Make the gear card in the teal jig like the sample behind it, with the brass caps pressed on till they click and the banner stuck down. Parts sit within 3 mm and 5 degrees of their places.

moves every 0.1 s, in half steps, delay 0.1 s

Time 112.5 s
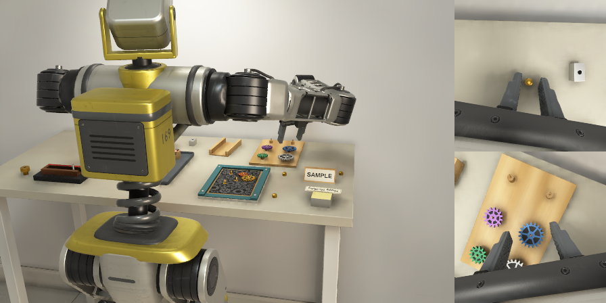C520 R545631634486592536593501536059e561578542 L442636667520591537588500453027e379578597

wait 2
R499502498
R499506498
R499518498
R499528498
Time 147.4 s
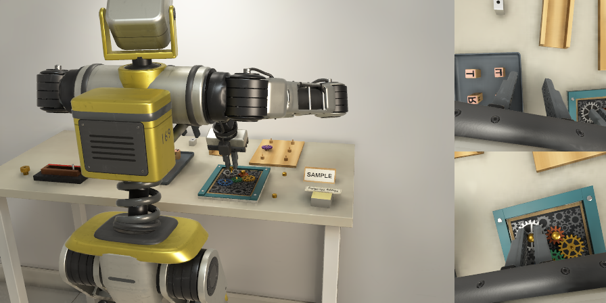C520 R497636591510592537596500472012e559575547 L466620622520591535587500450040e383576599

R500506500
R500508500
R500508500
hold
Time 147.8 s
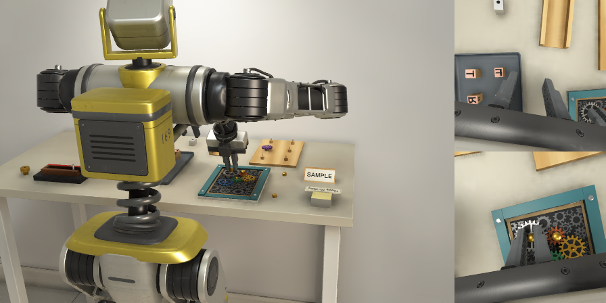C520 R497637591510592537596500472012e559576546 L466620622520591535587500450040e383576599

hold
hold
R500500500500500500510
R500500500500500500508
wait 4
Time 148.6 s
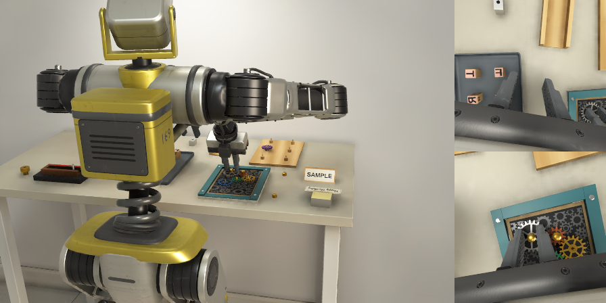C520 R497637591510592537596500472020e559576546 L466620622520591535587500450040e383576599

R500496500
R500488500
R500484500
R500490500
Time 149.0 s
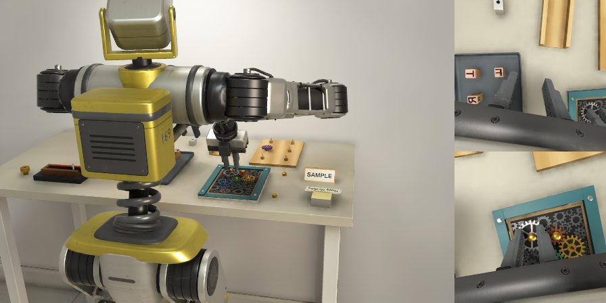C520 R497636591510592537596500472020e559576546 L466620622520591535587500450040e383576599

R500496500
hold
hold
R500500500500500500480
hold
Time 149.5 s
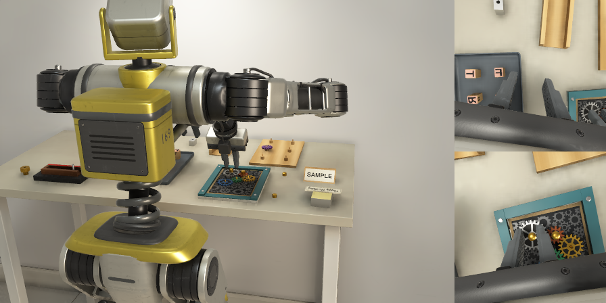C520 R497635591510592537596500472020e559575547 L466620622520591535587500450040e383576599

hold
hold
hold
R500504500
R501508502
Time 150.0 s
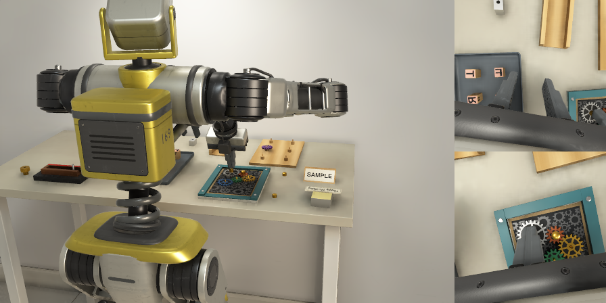C520 R497635591510592537596500472000e559575547 L466620622520591535587500450040e383576599

R501516502
R500522500
R503530501499500498500
R503534501
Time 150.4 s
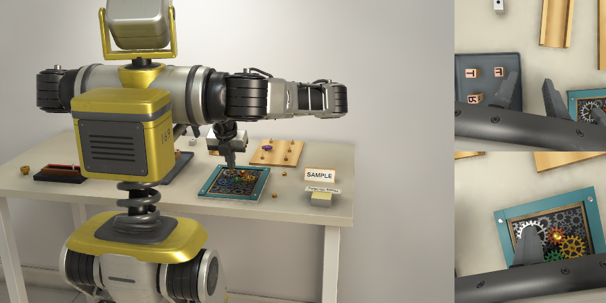C520 R497636591510592538596501473000e559576546 L465619622520591535587500450040e383575599

R503534501
hold
hold
hold
R502514499
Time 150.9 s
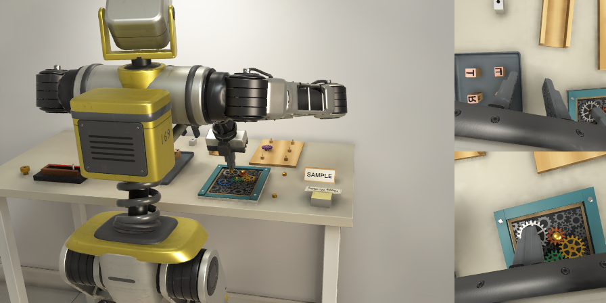C520 R497636591511591539596500473000e558576547 L465620621520591535587500450040e383576599

R503496498
R504488500
R511480503500500500540 L502496499500500500487
R531466510500502500500 L508498493500504500500
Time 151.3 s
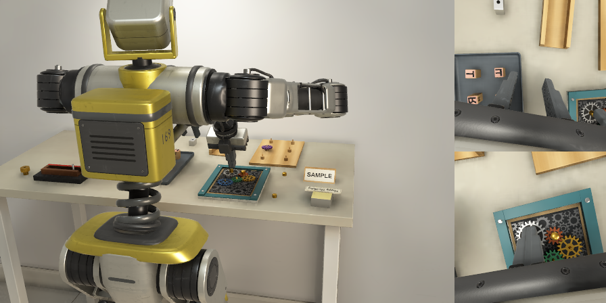C520 R498634591511592537596500472000e559575547 L466620622520591535587500450040e383576599

R552452518e532458472 L516500484502508499500
R573446522501504502500 L536500458502518499500
R586446524502506499500 L554500438501528497500
R592462523502506499500 L568500426502534496500
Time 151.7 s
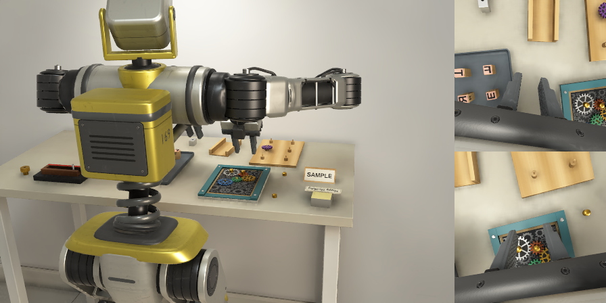C520 R510624595512592537595500470040e565568540 L471619616524591534581500442027e385576599

R594480522500506500500 L569502420503538498500
R594492519500506500500 L570500417502538496500
R595498516502506499500 L571500419502538496500
R593500513502506499500 L570500417502538496500
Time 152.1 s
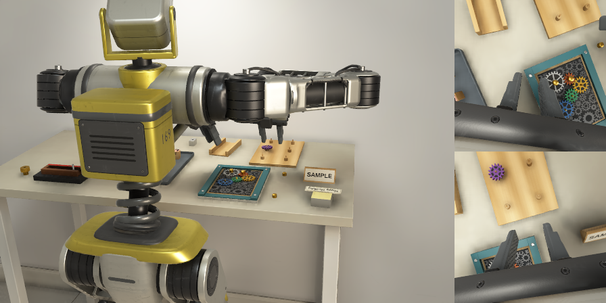C520 R531619600513592537594500466040e572564529 L487619599535590527562500422027e396577600

R593500508e516490456 L570500417502536496500
R587500507502504499500 L570500417500536496500
R575500505502506499500 L571500419500538496500
R549502501 L571498419501538495500
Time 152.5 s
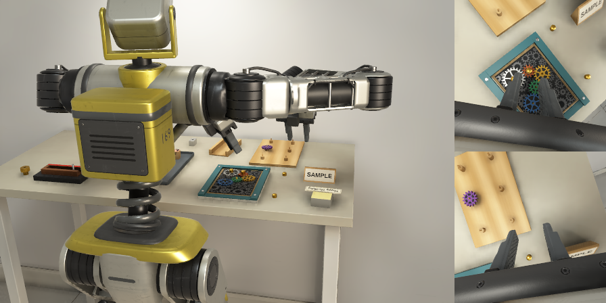C520 R550620602515591537593500462040e576563519 L502619581544588517538500407027e410578599

R526500501 L568500418501536495500
R510500501 L567504417500536496500
L565512418500536496500
L559530426500534496500
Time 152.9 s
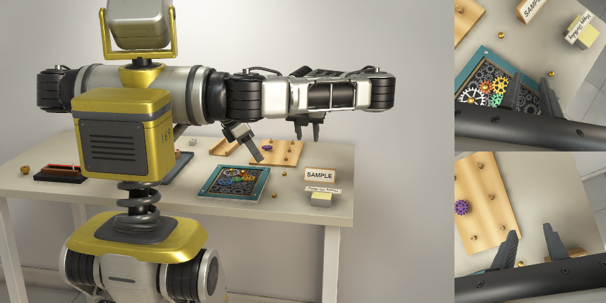C520 R556620602516591537592500462040e577563516 L518620563550587505511499401027e425579594

L548550439501528497500
L530560464499516498500
L513558483499506498500
L502542496
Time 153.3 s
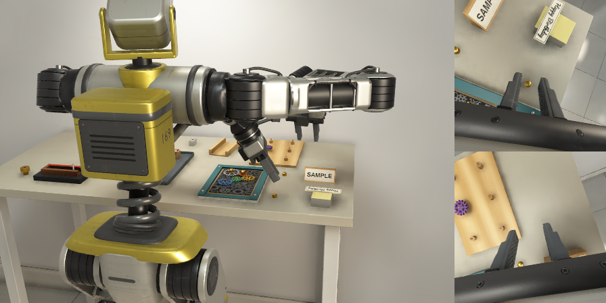C520 R556620602516591537592500461040e577563516 L527631552551586496494499400027e435583588

L500524500
L499510503500500500500
hold
L498500501
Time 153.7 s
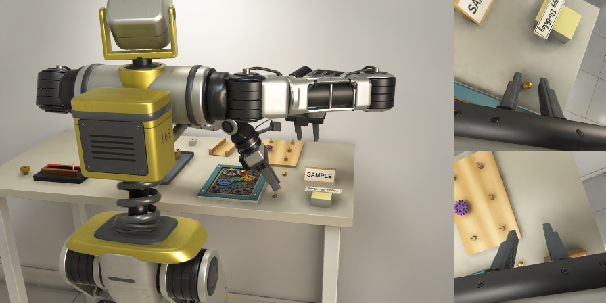C520 R556620602516591537592500461040e577563516 L527635552551586496493500400027e434586587

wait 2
L500502500
L500506500
L499520498
L497530499
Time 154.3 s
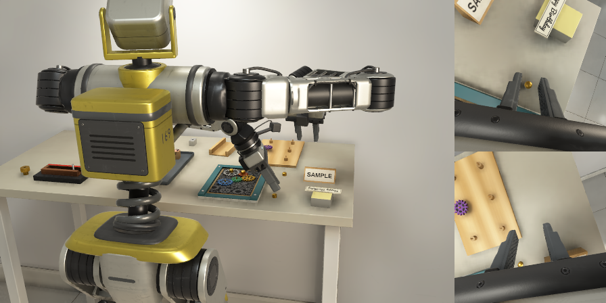C520 R556620602516591537592500461040e577563516 L527636552551586496493500400027e434586587

L498526501
L500518500
hold
L500502500
